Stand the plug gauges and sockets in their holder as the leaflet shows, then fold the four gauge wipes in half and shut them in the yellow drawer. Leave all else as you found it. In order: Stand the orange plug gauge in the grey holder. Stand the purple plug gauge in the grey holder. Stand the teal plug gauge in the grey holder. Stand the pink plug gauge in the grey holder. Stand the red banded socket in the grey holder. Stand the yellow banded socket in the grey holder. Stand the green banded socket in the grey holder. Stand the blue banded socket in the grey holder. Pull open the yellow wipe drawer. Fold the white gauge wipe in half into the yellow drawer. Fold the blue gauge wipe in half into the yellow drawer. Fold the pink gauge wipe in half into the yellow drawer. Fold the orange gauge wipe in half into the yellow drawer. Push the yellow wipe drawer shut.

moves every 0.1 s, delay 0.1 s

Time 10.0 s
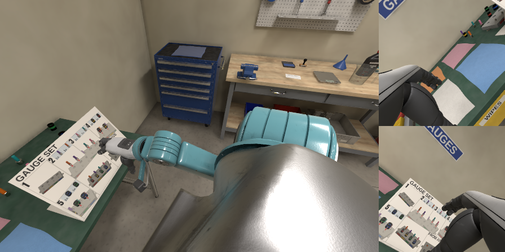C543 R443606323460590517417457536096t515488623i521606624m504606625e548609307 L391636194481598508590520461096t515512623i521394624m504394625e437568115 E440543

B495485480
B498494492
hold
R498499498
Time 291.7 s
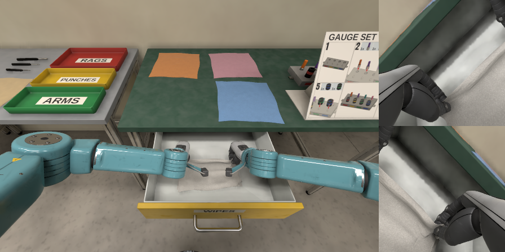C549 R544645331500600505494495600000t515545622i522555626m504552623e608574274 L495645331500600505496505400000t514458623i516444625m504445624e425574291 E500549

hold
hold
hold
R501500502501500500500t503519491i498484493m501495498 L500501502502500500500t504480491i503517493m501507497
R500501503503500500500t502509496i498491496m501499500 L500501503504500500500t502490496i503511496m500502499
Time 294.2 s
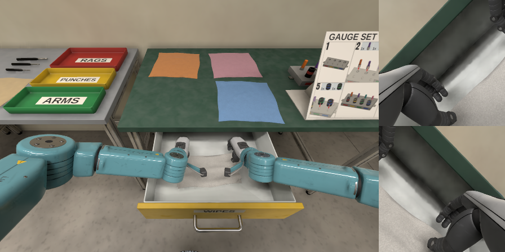C549 R544642337499598521494479598032t515523624i521570625m504570625e609575272 L495642337501598521496521402032t515477624i521430625m504430625e425574291 E500549

R500473492496500500500 L500473492496500500500
R500463489494500500500 L500463490494500501500e492479508
R500457488493500499500 L500457488493500501500e493475509
R500457489493500499500t501497500i500503500m500503500 L500457489493500501500t500502500i500498500m500498500e494476509
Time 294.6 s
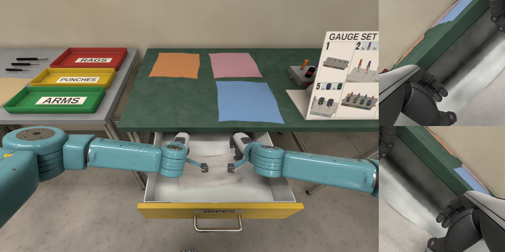C549 R544630333499599515494485599032t515523624i521570625m504570625e613568273 L495630333501599515495515401032t515477624i521430625m504430625e422567294 E500549

R500459495493500500500t501496500i500504500m500504500 L500459494494500500500t500504500i500496500m500496500e495478508
R500460501495500500500 L501461500495500500500e498478507
R500461503495500500500t500498500 L501461503495500500500e499477507
R500463505496500499500t500498500i500502500m500502500 L500462506495500501500t500502500i500498500m500499500
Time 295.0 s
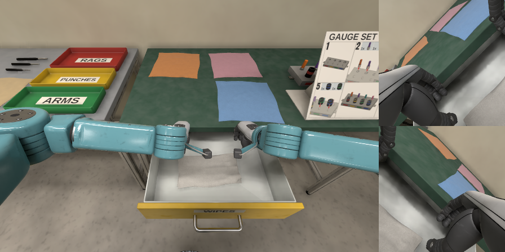C549 R544613331499600507494493600039t515520624i521574625m504574626e614559276 L495613331501600507495507400039t515480624i521426625m504426626e420558297 E500549

R498470516496501499500t500492500i500507500m500507500 L498470516t500507500i500493500m500494500
R497477527497503500500t500490500i500510500m500510500 L496478527498501500500t500510500i500490500m500490500
R496481533498504500500 L494482533498501500500
R496484534499504500500t500499500i500501500m500500499 L494483535498501500500t501500500i499500500m500500499
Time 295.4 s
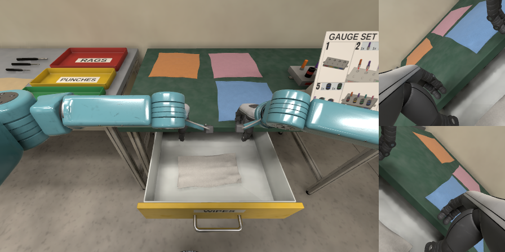C549 R543601338500600502497498600055t515512624i521582625m504582626e610554282 L494601338500600503494503400054t515488625i521418626m504418626e420551299 E500549

R495492535499503500500t500496500i500503500m500503500 L495491536t500503500i500497500m500497500
R494500536500503500500t500491500i500508500m500509500e480497516 L494500538t500508500i500492500m500492500e506495502
R494505536500503500500t500489500i500511500m500512500e479498515 L494506540t500512500i500488500m500488500e508497502
R494506536501503500500t500492500m500508500 L494506540
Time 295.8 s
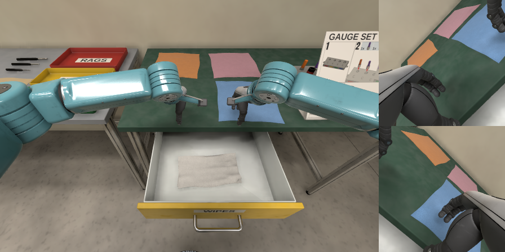C549 R541598353500600500501500600069t515505625i521589625m504589625e602553289 L491598354500600501494501400067t515494625i521412626m504412625e423549300 E500549

R494506536501503500500 L493506540
R494506537 L493506539
R494506537501502500500 L493506539501501500500
R495505534501503500500 L494506537
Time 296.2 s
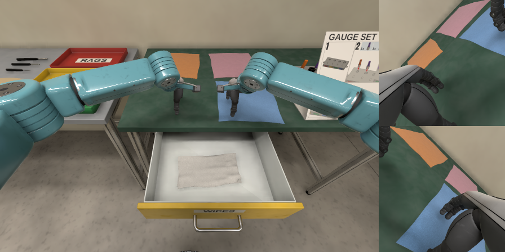C549 R538601368500600500505500600080t515499625i521594625m504594625e591554295 L489601370500600501494501400080t515500625i521406626m504406625e429550301 E500549

R497503521 L497504524
hold
hold
hold
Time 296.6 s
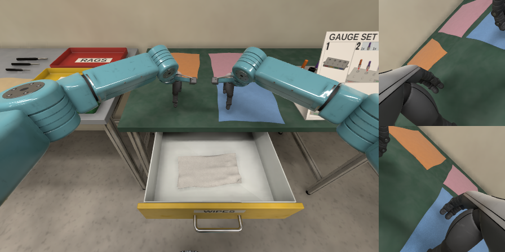C549 R537602376500600501507499600080t515499625i521594625m504594625e586554297 L487602378500600501493501400080t515501625i521406626m504406625e434550301 E500549

L499501500
hold
L500500500 B500499500
B502493500
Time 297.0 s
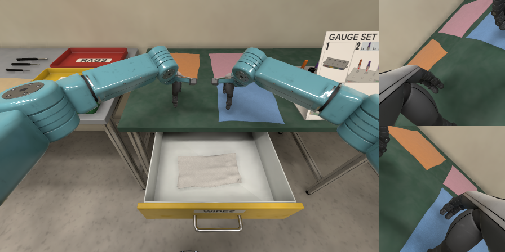C549 R537602376500600501507499600080t515499625i521594625m504594625e586554297 L487602378500600502493502400080t515501625i521406626m504406625e434550301 E500549

B504481500
B507467501
R503501501 B509454501
B511446501
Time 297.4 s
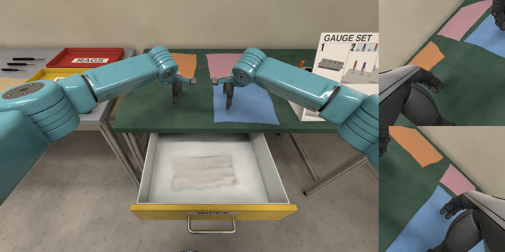C549 R537602376500600501507499600080t515499625i521594625m504594625e589554298 L487602379500600502493502400080t515501625i521406626m504406625e437550302 E500549

B512442501
B512442501
R499500500 B512444501
B510451501
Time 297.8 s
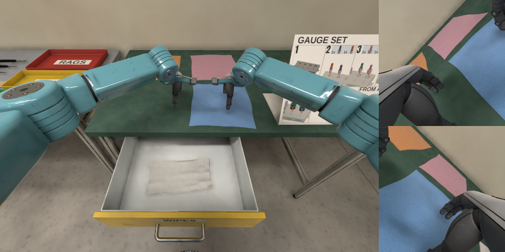C549 R537602376500600501507499600080t515499625i521594625m504594625e589554298 L487602378500600502493502400080t515501625i521406626m504406625e436550302 E500549

B508460501
B506472500
B503486500
hold
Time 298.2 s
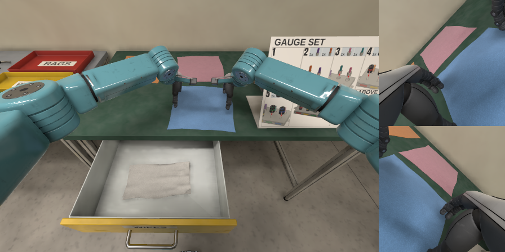C549 R537602376500600501507499600080t515499625i521594625m504594625e586554297 L487602378500600502493502400080t515501625i521406626m504406625e433550301 E500549

hold
hold
hold
hold
